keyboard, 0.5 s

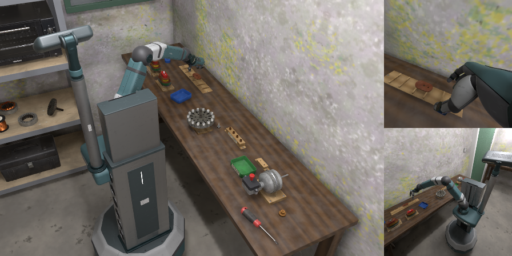R 26 1100 1958, -17 88 44, 92 -2 39, 41, tips 16 8 124, 15 85 126, 6 44 74. Base. Camera 2035, 0 63 78, 100 0 0

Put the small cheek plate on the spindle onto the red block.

> d6 f31 w38
